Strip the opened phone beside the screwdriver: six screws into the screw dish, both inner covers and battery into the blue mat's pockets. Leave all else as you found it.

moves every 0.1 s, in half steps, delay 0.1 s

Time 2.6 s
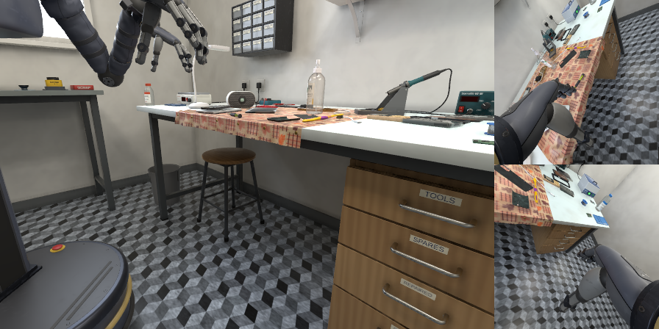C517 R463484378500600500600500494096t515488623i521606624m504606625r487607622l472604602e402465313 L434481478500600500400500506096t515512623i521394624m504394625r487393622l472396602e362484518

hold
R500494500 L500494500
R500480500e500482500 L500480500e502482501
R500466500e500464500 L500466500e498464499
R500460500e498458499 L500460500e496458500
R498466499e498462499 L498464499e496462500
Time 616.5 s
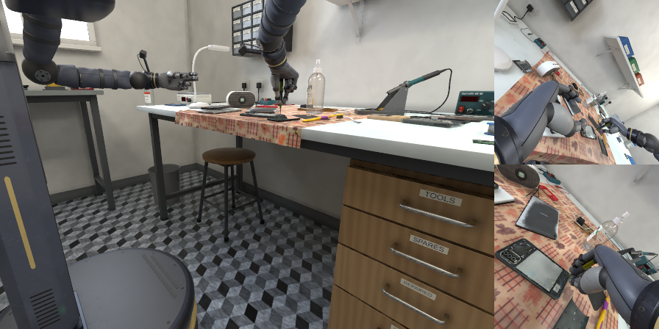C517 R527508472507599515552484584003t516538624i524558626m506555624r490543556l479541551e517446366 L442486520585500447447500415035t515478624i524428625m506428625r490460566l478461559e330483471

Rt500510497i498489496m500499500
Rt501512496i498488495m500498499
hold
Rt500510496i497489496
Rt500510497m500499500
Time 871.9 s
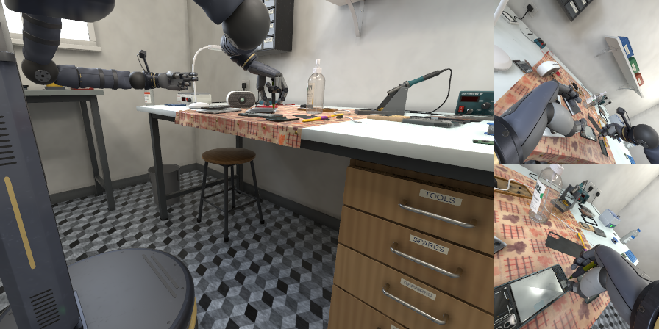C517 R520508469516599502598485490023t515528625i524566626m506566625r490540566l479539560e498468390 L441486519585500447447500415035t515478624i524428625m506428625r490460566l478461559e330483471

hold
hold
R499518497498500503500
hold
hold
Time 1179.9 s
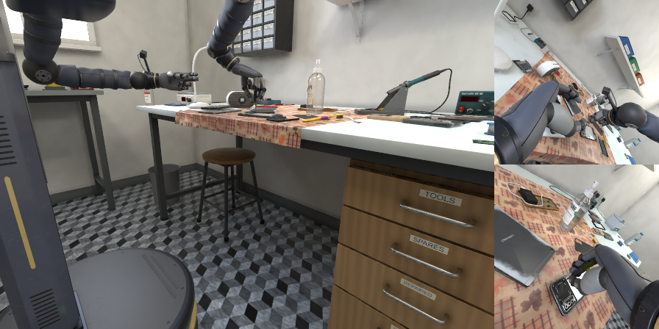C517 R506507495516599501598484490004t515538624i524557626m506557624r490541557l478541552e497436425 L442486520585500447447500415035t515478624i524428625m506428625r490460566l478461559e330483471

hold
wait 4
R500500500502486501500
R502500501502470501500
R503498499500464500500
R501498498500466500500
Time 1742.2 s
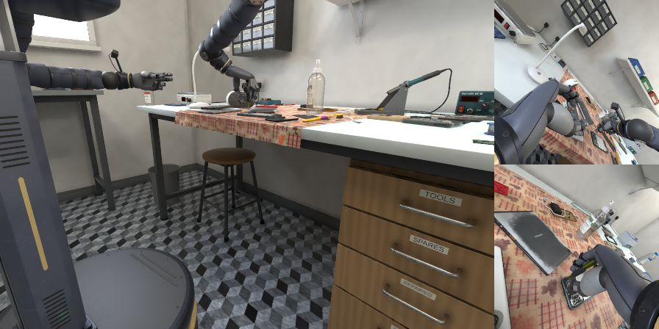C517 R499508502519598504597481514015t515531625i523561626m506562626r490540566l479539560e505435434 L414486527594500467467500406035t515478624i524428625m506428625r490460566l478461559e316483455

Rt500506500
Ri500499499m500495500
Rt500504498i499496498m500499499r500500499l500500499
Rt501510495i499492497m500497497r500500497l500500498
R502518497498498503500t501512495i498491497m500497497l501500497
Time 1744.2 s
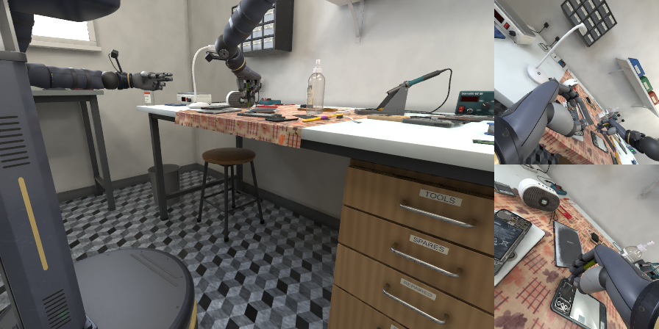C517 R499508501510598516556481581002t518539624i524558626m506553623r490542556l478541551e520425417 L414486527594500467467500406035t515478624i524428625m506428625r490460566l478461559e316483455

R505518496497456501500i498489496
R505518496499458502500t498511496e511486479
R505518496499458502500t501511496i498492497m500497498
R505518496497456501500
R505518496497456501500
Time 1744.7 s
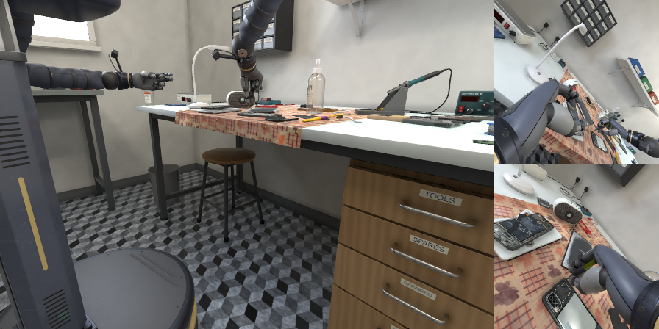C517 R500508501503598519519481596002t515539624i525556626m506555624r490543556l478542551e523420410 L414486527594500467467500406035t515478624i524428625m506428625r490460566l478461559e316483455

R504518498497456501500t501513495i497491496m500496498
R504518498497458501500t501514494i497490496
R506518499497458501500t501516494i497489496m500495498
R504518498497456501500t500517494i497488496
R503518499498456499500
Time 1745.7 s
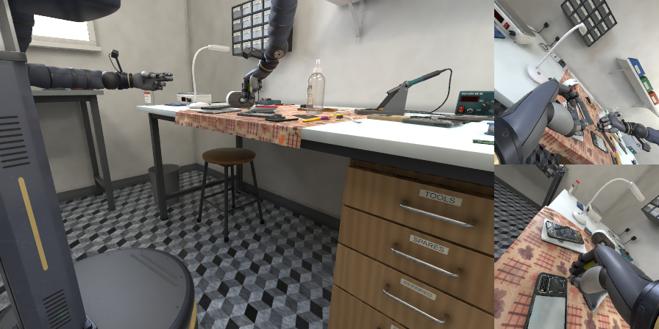C517 R501509501489598515446481582002t516539624i524557626m505554624r490543556l478542551e521414416 L414486527594500467467500406035t515478624i524428625m506428625r490460566l478461559e316483455

R501516498498474499500t500512496i498491497m500497499e494530510
R501518498497478501500e493532507
R499518497497482501500t499511496i498491497
R499516497498488499500t499510496i498492497m500498499
Rt499509497
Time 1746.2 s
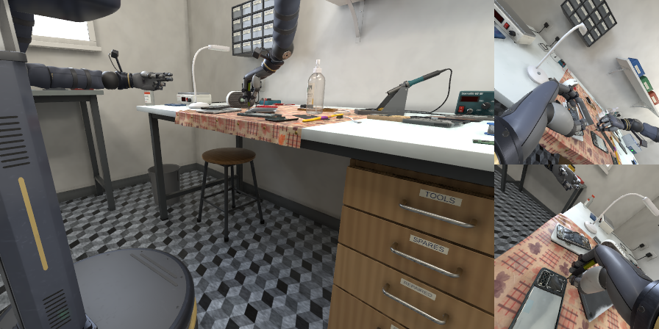C517 R501509501487598513430482569002t516539624i524557626m505554624r490543556l478542551e520419419 L414486527594500467467500406035t515478624i524428625m506428625r490460566l478461559e316483455

hold
Rt500511496
Rm501497499
Rt500512496i498491497
Rm500496498
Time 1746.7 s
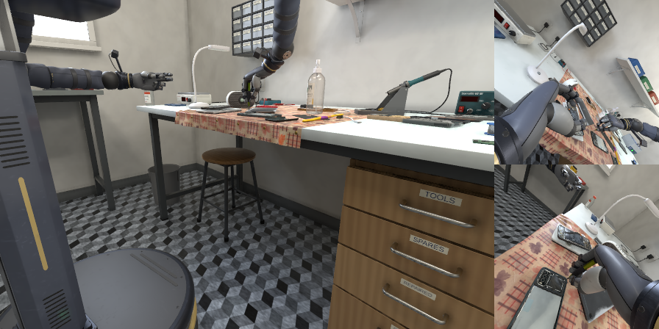C517 R501509501487598513430482569002t516539624i524557626m506555624r490543556l478542551e519419419 L414486527594500467467500406035t515478624i524428625m506428625r490460566l478461559e316483455

R499518497
R499516497
R499514497t500510497i498492498m500497499
R498510499
R498506499t500509497i498493497
R498502499t500508497i498494497m501498499
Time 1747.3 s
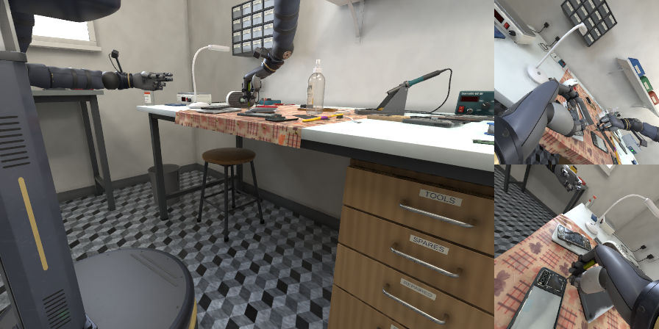C517 R501508502487598512429482569002t516538624i525556626m505555624r490543556l478542551e519419419 L414486528594500467467500406035t515478624i524428625m506428625r490460566l478461559e316483455

R498498499t500506498i498495498m501499500
R498496499t500504499m501500500r500500501l500500501
R501494498t500503499i498495499r500500502l501499502
Rr500499502
R500498500r500499502l501499502
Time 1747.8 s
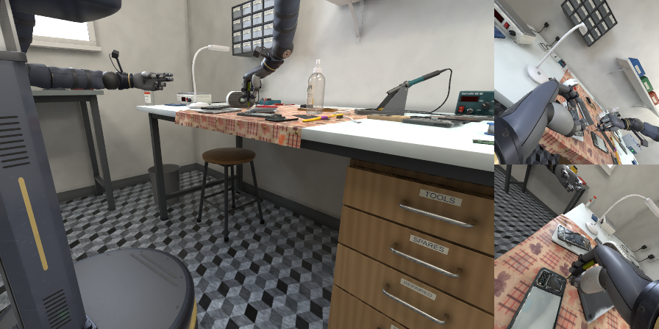C517 R501508501487598512429482568003t516538624i525557626m506555625r490543557l478541552e520418419 L415486528594500467467500406035t515478624i524428625m506428625r490460566l478461559e316483455

Rr500499502
Ri499495498l500500502
hold
hold
hold
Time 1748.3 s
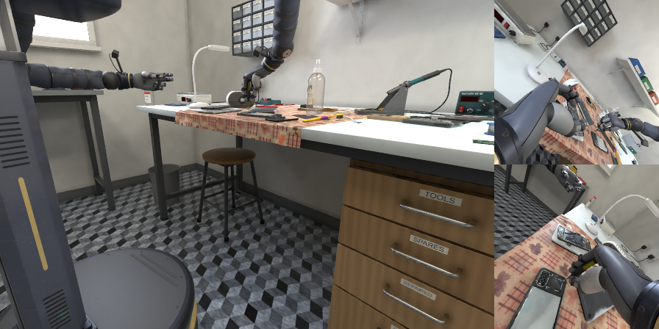C517 R501508501487598512429482568004t516537624i525557626m506555625r490541560l478540555e520418419 L415486528594500467467500406035t515478624i524428625m506428625r490460566l478461559e316483455

hold
R500498500t500505498i498494498
hold
Rl500500499
Rt500506498m500498499r500500499
Rt500509498i498493498m500497499r500501498l500501498
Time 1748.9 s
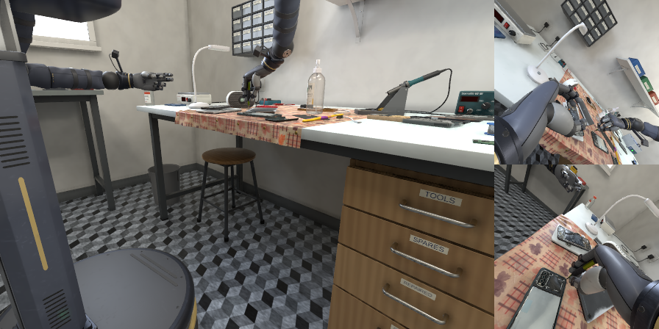C517 R501507501487598512429482568003t516538624i525557626m506555625r490541560l478541555e520418419 L415486528594500467467500406035t515478624i524428625m506428625r490460566l478461559e316483455

hold
Ri498492497r500501498l500501498
Rt500507498i498493498m500498499r499501498
Rt500505498i498494498m500499499r499500499
Rt500503498i498495498r500500501l501499501
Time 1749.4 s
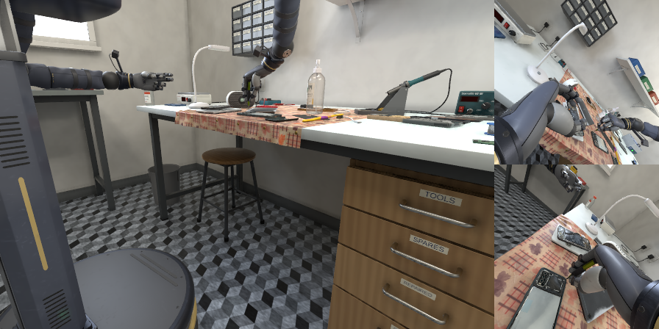C517 R501507501487598512429482568003t516538624i525557626m506555625r490543557l478542552e520418419 L415486528594500467467500406035t515478624i524428625m506428625r490460566l478461559e316483455

Rt500503499r500499502l501499502
Rm500499500r500499503
Rt500506499i498494498
R500498500500510500500t500508498i498493498m500498499r500501500
R498498499500526500500t500507498r500501498l500500499
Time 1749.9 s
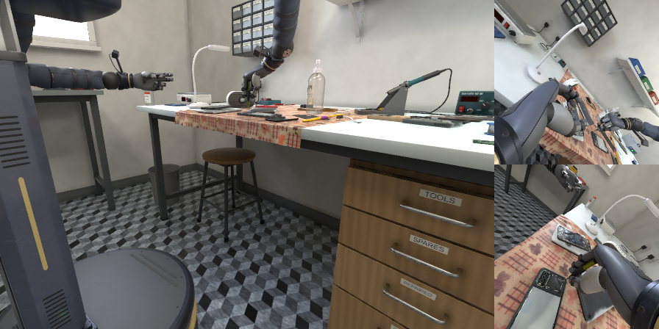C517 R501507501487598512429482568004t516537624i525557626m506555625r490541559l478541554e520418419 L415486528594500467467500406035t515478624i524428625m506428625r490460566l478461559e316483455

R498498499500534500500t500505498i499494498m500499499
R497500498500536500500t500503499i499495498r500499500
R497500501500536500500r500499501l501500501
R497500501500536500500m500499500r500499502
R497498501500538500500t500504499
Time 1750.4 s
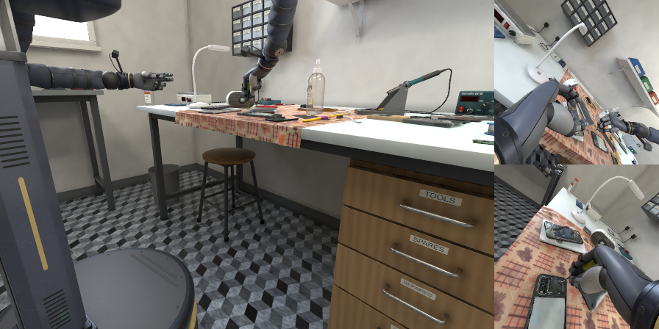C517 R501508502491598515453483586004t515537624i525557626m506555625r490541559l478541553e522414414 L415486528594500467467500406035t515478624i524428625m506428625r490460566l478461559e316483455

R498498499500538500500
R497498498500536500500
R496498500500536500500
R497500501500536500500
R496500502500536500500
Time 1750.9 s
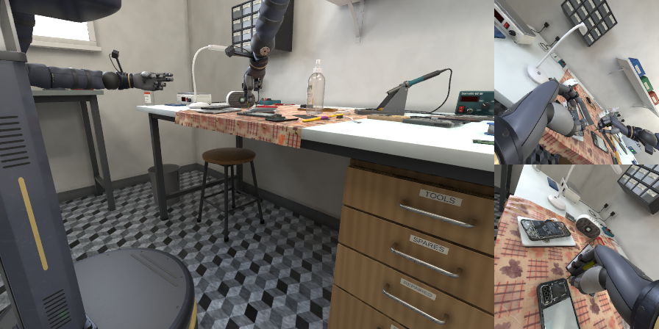C517 R500507501496598517487483598004t515537624i525557626m506556625r490541560l479541554e523411413 L415486528594500467467500406035t515478624i524428625m506428625r490460566l478461559e316483455

R496500502500536500500e499508502
R497500501500536500500r500500501l500499501e501520498
R498500499498536499500t500503499i498496499e502534494
R497500501498536499500e501542491
R497500501501538498500m500500499r500500501
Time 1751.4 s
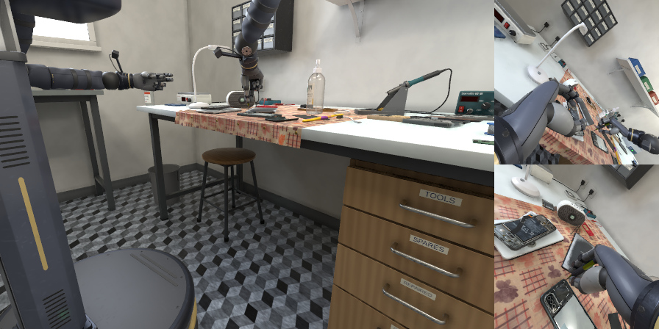C517 R500507502502599517521483596004t515537624i525557626m506555625r490541561l478540555e523415413 L415486528594500467467500406035t515478624i524428625m506428625r490460566l478461559e316483455

R498502499500538500500l501500501e491518518
R496498502500536500500
R496498502498536499500t500504499i499495498m500499500
R497500501498536499500t500505499i499494498r500500499l500500499
R497502501500536500500t500506498m500498499r500501498l500501498
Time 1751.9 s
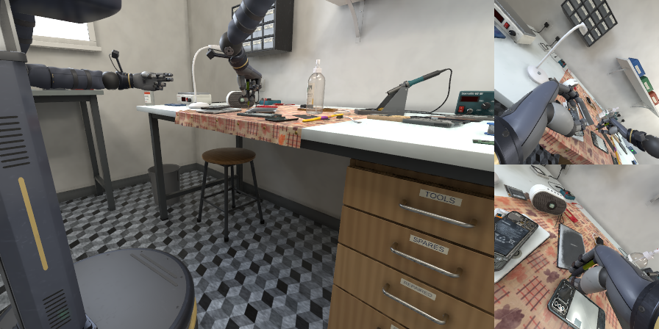C517 R499507502508599514554483583004t515537624i524557626m506556625r490541562l479540556e520421417 L415486528594500467467500406035t515478624i524428625m506428625r490460566l478461559e316483456

R499500502500536500500t501506498e481512530
R499500502500538500500t501505498
R496500502500528500500t501504499i498495499
Rt501505499
Rt501507498i498494498r500500499
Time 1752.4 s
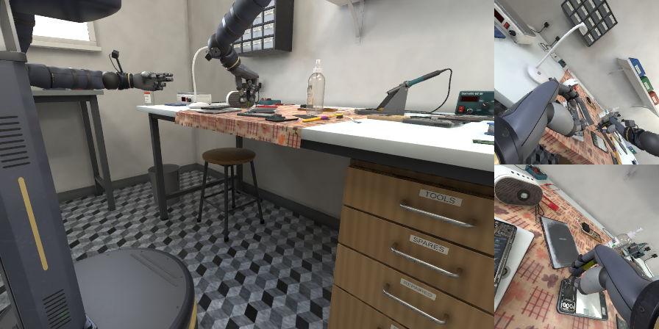C517 R499507502512599511578484561004t515537624i525556626m506556624r490542560l479541554e516425424 L415486528594500467467500406035t515478624i524428625m506428625r490460566l478461559e316483455

Rl500500499
Rt501505499i499495498
Rt501504499m501499500l501500500
R500498500r500500501
Rl500500501
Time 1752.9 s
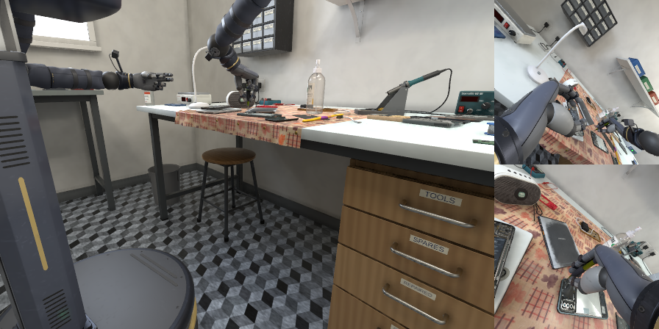C517 R499507502512599511578484561004t515537624i525556626m506556625r490542559l478541553e515425424 L415486528594500467467500406035t515478624i524428625m506428625r490460566l478461559e316483455

Rt500504499
Rt500503499i498496499r500499501l500499501
Rt500502499m500499500r500499502l501499502
hold
Ri499496499r500500502l500500502
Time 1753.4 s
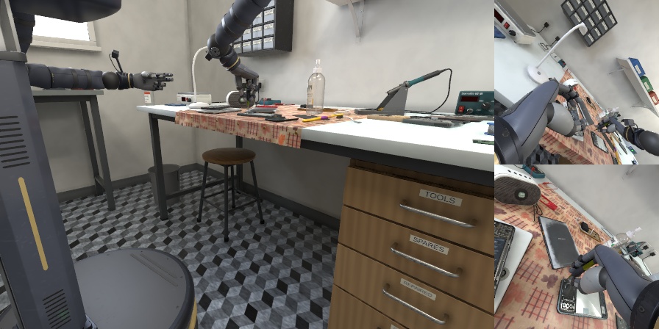C517 R499507502512599511578484561004t515537624i524557627m506556625r490541561l479540555e516425424 L415486528594500467467500406035t515478624i524428625m506428625r490460566l478461559e316483455

hold
R500500500501510498500
R498502499501526498500
R498502499500528500500
R501504498500520500500
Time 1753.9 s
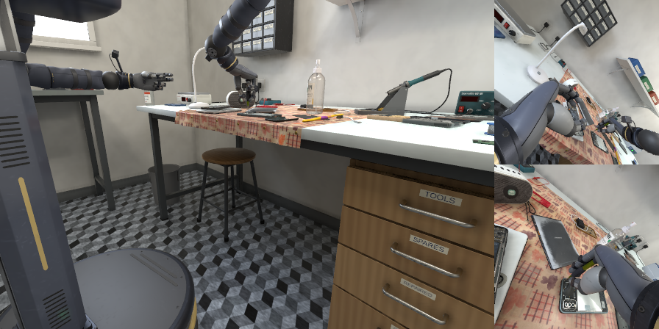C517 R499508502514599510584483551005t515536624i524556627m506556625r490541563l478540557e514427426 L415486528594500467467500406035t515478624i524428625m506428625r490460566l478461559e316483455

R499504497501512498500e491502511
hold
Rt501503500
R500502500
hold
Rt501502499r500500501
Rt500502499
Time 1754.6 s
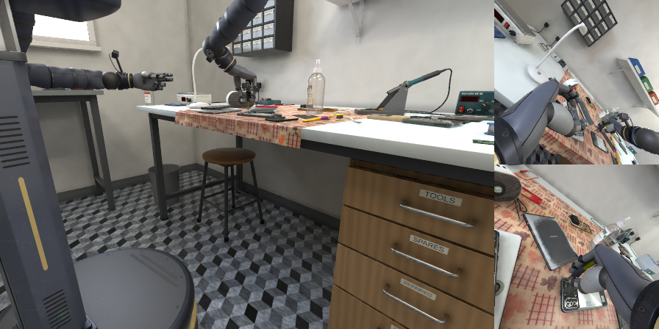C517 R499508502515598509588482544004t515536625i524556627m506556625r491541563l478540557e512428428 L415486528594500467467500406035t515478624i524428625m506428625r490460566l478461559e316483455

Ri499497499m500501500l501500501
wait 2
R502502501
R503502502t501503499m500499499
hold
R503502499t501505499r499500499l500500499
R503504499t501508498i499496498m500497499r499500498l500500498
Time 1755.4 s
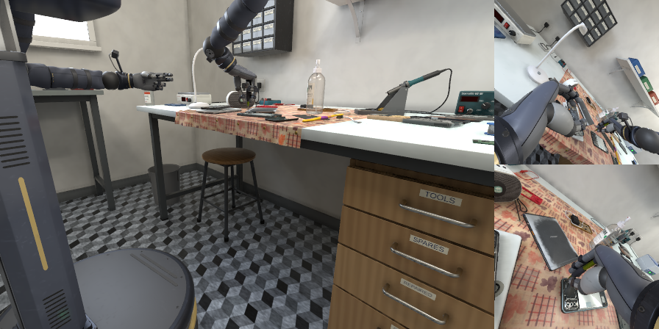C517 R499508502515598509588482545005t515536624i524556626m506556625r491541564l479540558e512428428 L415486528594500467467500406035t515478624i524428625m506428625r490460566l478461559e316483455

R503506499t501510497i499495498r500500497
Rl500500498
Rt500508497i498494498r500500497l500501498
Rl500501498
hold
Rt501511497i498493498m500496499r500501498l500501498
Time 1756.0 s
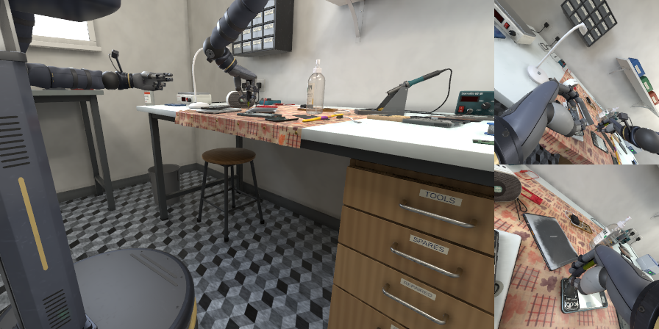C517 R499508502515598509588482545004t515537624i524555626m506556625r490541559l478541554e512428428 L415486528594500467467500406035t515478624i524428625m506428625r490460566l478461559e316483455

Rt501513496i498493497m500495498r500501498l500501498
Ri498492497r500501498
Rt501511496i498493497m500496498r500501498l500500499
Rt501510497i499494498
Rt501509497m500497499r500501499
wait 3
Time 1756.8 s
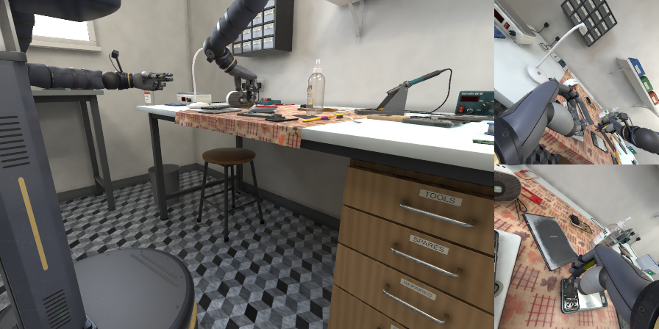C517 R499508502515598509588482545004t515537624i525555626m506556625r490543556l478541551e512428428 L415486528594500467467500406035t515478624i524428625m506428625r490460566l478461559e316483455

R500502500t501508498i498495498
R500498500
R502498501
Rt501506498m500498499r500500501
Rt500505499i499496499m500499499r500499502l501500501
Rr500499503l501499502
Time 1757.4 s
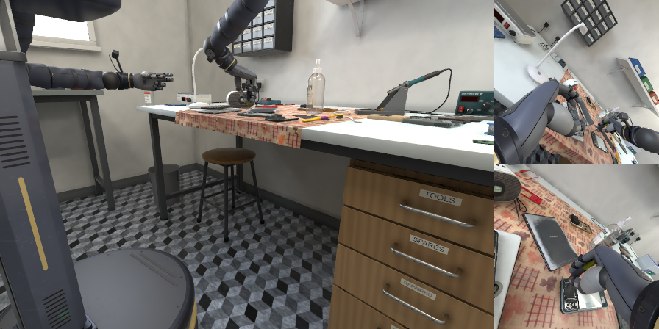C517 R499508502515598509588482545004t515537624i524556626m506556625r490543556l478541551e512428428 L415486528594500467467500406035t515478624i524428625m506428625r490460566l478461559e316483455

R500502500l501499502
R500506500r500500502l501499502
R500506500
Rt501503499r500499502l500500501
Ri499497499m500499500l500500501
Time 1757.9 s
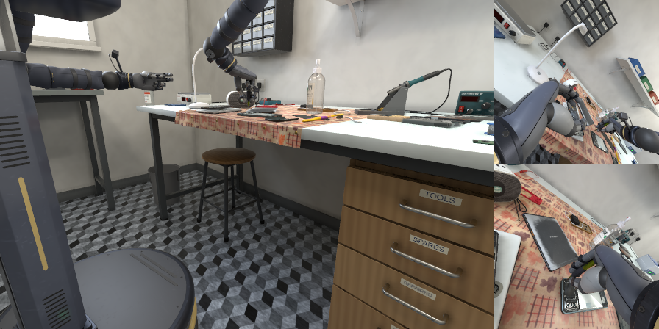C517 R499508502515598509588482544004t515537625i524556626m506557625r490542560l479540554e512428428 L414486528594500467467500406035t515478624i524428625m506428625r490460566l478461559e316483455

Rt501502499r500499502l500500502
Rt501503499
Rt501505499i499496499
Rt501507498i499495498m500497499r500500499l500500499
Rt501508498r499501498l500500498
Rt501507498
Rt501506498m500498499r500501498
hold
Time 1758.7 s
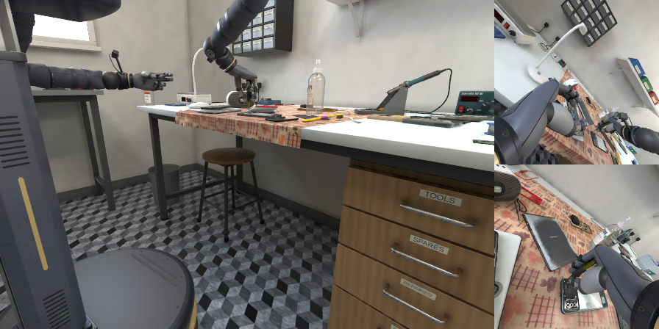C517 R499508502515598509588482544004t515537624i525555626m506556625r490542560l478540554e512428428 L415486528594500467467500406035t515478624i524428625m506428625r490460566l478461559e316483455

hold
R500502500t501507498m500497499l501500499
R500498500t501509497i498494498m500496498r500500499l500501498
R500498500t501510497r499501498
Rt501507498i498495498m500497499
hold
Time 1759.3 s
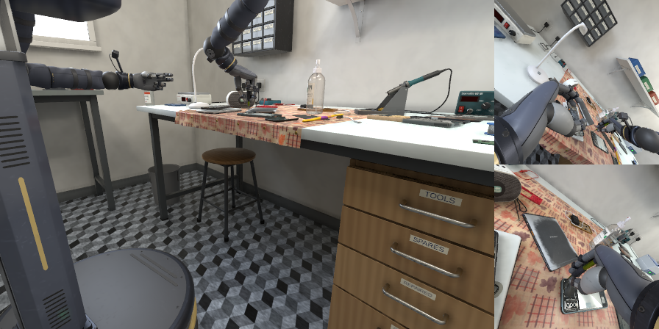C517 R499508502515598509588482544004t515537624i524556626m507556625r490542558l478541552e512428428 L415486528594500467467500406035t515478624i524428625m506428625r490460566l478461559e316483455

hold
R498502499
R500506500
R500506500
hold
Rt501508497
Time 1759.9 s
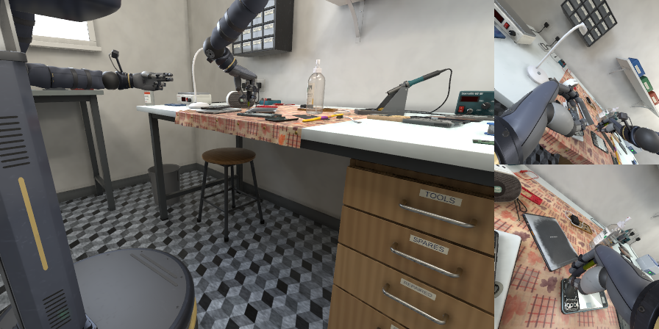C517 R499508502515598509588482544004t515537624i524556626m507556625r489543557l478541552e512428428 L415486528594500467467500406035t515478624i524428625m506428625r490460566l478461559e316483455

R500504500499500502500t501509497i498494498m499496498
Rt501510497r500500499l501500499
Rt502512497i498492498m500495498
Rt501513496i498491497m500495498
Rr500501499l500501499
Rt501510496i499493497m500496498
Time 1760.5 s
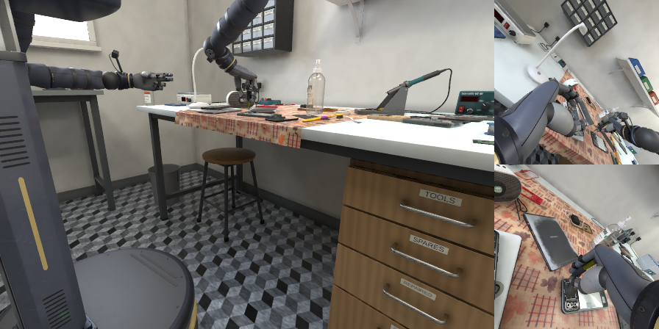C517 R499508502515598509588483545003t515538624i524556626m506556625r490542557l479541551e512428428 L415486528594500467467500406035t515478624i524428625m506428625r490460566l478461559e316483455

Rt501507498i499495498m500497499
Rt501506498i499496498m500498499r500500501l500499501
Rr500499501
hold
Rt501509497i498494498m500496498l501500501
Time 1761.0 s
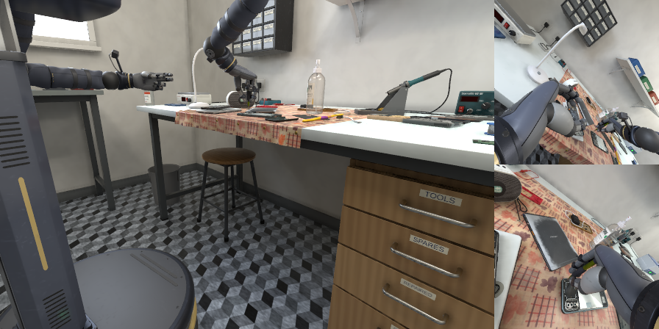C517 R499508502515598509588483544004t515537624i524556626m506556625r490543557l478541552e512428428 L415486528594500467467500406035t515478624i524428625m506428625r490460566l478461559e316483455

Rt502512496i498493498m500495498l501500500
R500502500i498492498r500501499
R500498500t502512496i498492497l500501499
hold
Rt501507498i499495498m500497499
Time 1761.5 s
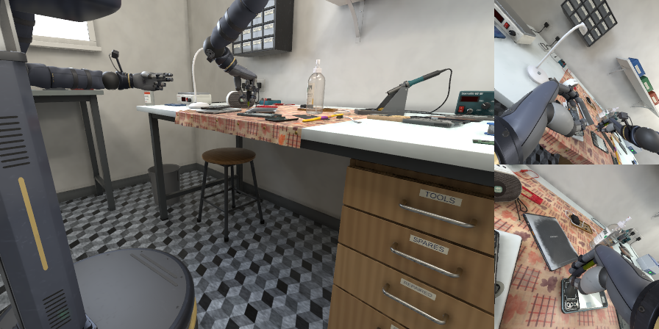C517 R499508502515599509588483545003t515537624i524555626m506556625r490543556l478542551e512428428 L415486528594500467467500406035t515478624i524428625m506428625r490460566l478461559e316483455

Rt501506498
Rr500499501l501499501
R500502500
R500506500i498496499m500498499l501499502
Rr500500501
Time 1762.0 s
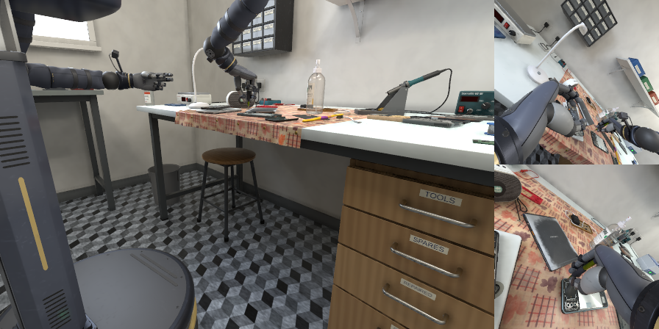C517 R499508502515598509588483545004t515537624i525555626m506556625r490542557l478541552e512428428 L415486528594500467467500406035t515478624i524428625m506428625r490460566l478461559e316483455

Rt502508498i498495499m500497499
Rt502509498i499494498r500500499l500500499
Rt501509497m500496498l500501499
Rt501508498m500497499r500501498
Rt501506498i499496498m500498499r500501500
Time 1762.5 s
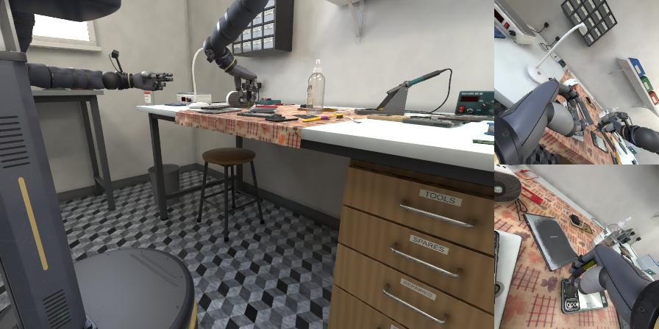C517 R499508502515598509588483545003t515537624i524555626m506556625r490542557l478541552e512429428 L415486528594500467467500406035t515478624i524428625m506428625r490460566l478461559e316483455

Rt500504499m500499500r500500501l500499501
Ri499497499r500499502l501499502
Rt501505499i499496499r500499502
Rt501506498m500498499
hold
Rt501504499
Rr500499501l500500501
R501506498t501506498
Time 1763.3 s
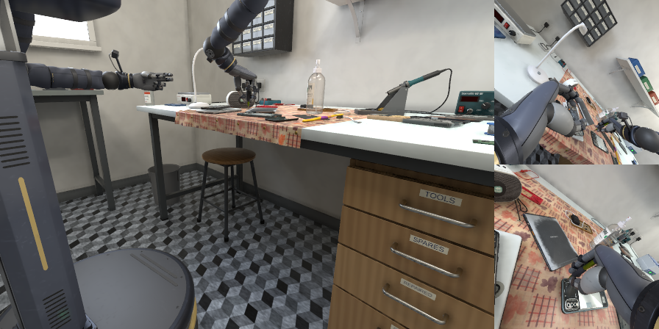C517 R499508502515598509588483544004t515537624i525555626m506556625r490542559l479541554e512429428 L415486528594500467467500406035t515478624i524428625m506428625r490460566l478461559e316483455

R499512497r499500500
R500520496r500501499l500500499
R500520496t501507498i498495498
Rt501509498i498494498m500496499r500501498l500500498
Rt502510497i498493497m500495498r500501498l500501498
Rt502511497r500501498
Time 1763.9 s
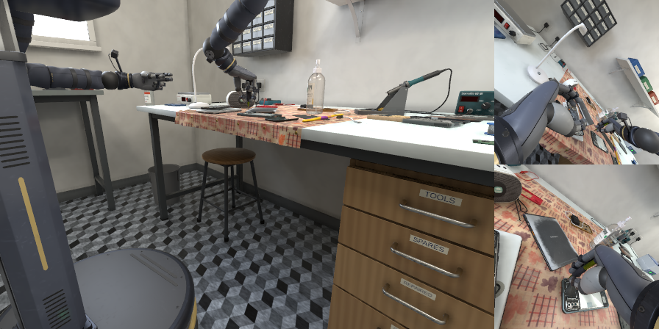C517 R499508502515598510588482544003t515537624i524555626m506556625r490542558l478541553e512429428 L414486527594500467467500406035t515478624i524428625m506428625r490460566l478461559e316483455

Rt502509497i498494498m500496498r500501498
Rt502508497m500497498l500500499
Rt501507498i498495499m500497499
Ri499495498
Rt502509497i499493497m500496498l501500500
Rm500496498
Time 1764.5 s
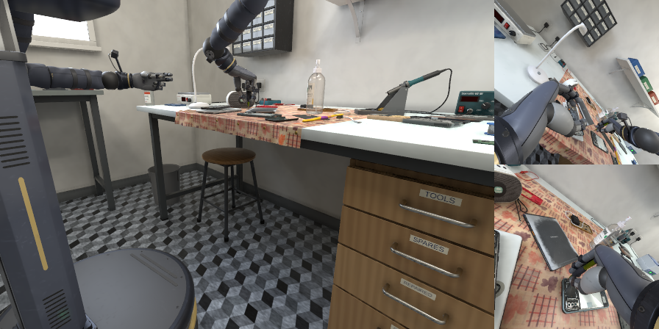C517 R499508502515598510588482544003t515537624i524555626m506556625r490543556l478541551e512429428 L414486527594500467467500406035t515478624i524428625m506428625r490460566l478461559e316483455

Ri498494498
Rt502510497i498494498m500495498
Rt502513496i498492497
Ri498492497m500494498
hold
Rt502511497m500495498
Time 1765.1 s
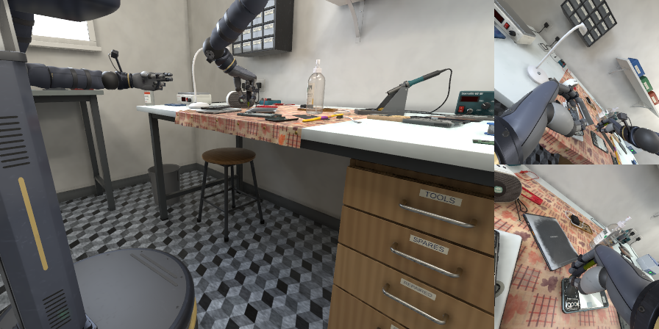C517 R499508502515598510588482544003t515538624i525555626m506556625r490543556l478542551e512429428 L414486527594500467467500406035t515478624i524428625m506428625r490460566l478461559e316483455

Rt501510497i498494498m500496498
R499520497497498501500t501508497
R499520497497494501500t501507498i498495499m500497499
R502520497499494502500t501506499r500499500
R502520497499492502500t501506498r500499501l500500501e504496498
R500520496496490502500i499495498m500498499e504496498
R500520496496490502500t500505498i499496498r500500502l500499502
